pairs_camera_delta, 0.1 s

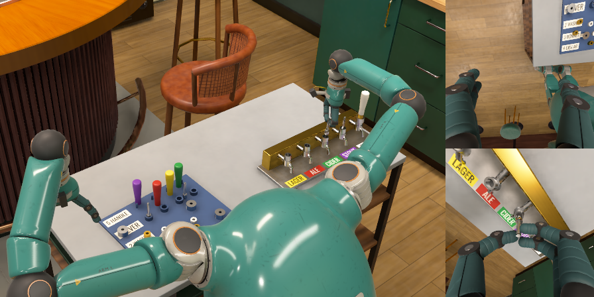R 355 -84 2047, -3 78 62, -1 -62 78, 0, tips 0 -11 129, 12 8 130, -12 5 129. L -358 181 1408, -3 78 62, 87 -29 40, 126, tips 0 75 145, 12 -74 147, -12 -74 147. Base. Camera 1335, 4 -78 -62

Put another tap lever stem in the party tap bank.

R: position x=-2 y=+5 z=+3 rotation rx=-0.2 ry=+0.1 rz=-0.1 thumb thumb_x=+0 thumb_y=+2 thumb_z=-1 index index_x=+0 index_y=-3 index_z=-1 middle middle_x=+0 middle_y=-1 middle_z=-1 | L: position x=+0 y=+0 z=+0 | base forward=+0 left=+0 turn_left=+0.0
